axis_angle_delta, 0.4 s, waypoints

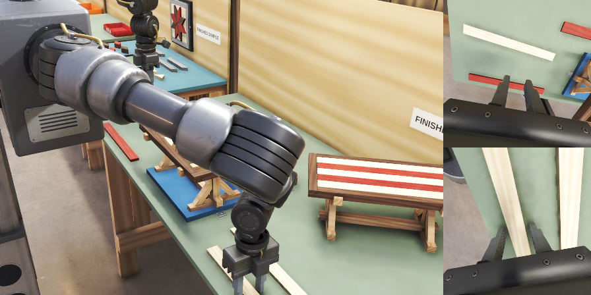R 331 -450 15, 0 0 -100, 100 0 0, 44. L 440 389 203, -1 0 -100, 1 -100 0, 28. Base. Camera -66 -1016 714, 44 77 -46, 87 -49 1

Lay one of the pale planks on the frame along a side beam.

right position: 0.0 0.0 0.0; rotation: 0.29 0.03 -0.96 0.1; gripper: 0.0
left position: 0.0 0.0 0.0
base: 0.0 0.0 0.0
